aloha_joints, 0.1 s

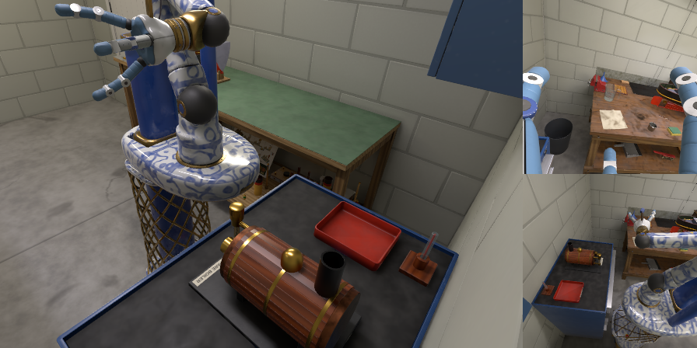R joints 9 -35 -9 142 -94 81 -147, 181 -312 399, -10 -99 -8, -95 12 -27, 142, tips 0 -82 147, 71 41 147, -71 41 147. Torso joints 586. Base. Camera 745 -538 540, -52 64 -57, 76 65 5
[0.154, -0.609, -0.152, 2.487, -1.634, 1.406, -2.561, 1.00, 0.000, -0.082, 0.147, 0.071, 0.041, 0.147, -0.071, 0.041, 0.147, 0.586, 0.000, 0.000, 0.000]

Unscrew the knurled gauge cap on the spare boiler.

[0.158, -0.603, -0.151, 2.478, -1.588, 1.392, -2.467, 1.00, 0.000, -0.082, 0.147, 0.071, 0.041, 0.147, -0.071, 0.041, 0.147, 0.586, 0.000, 0.000, 0.000]
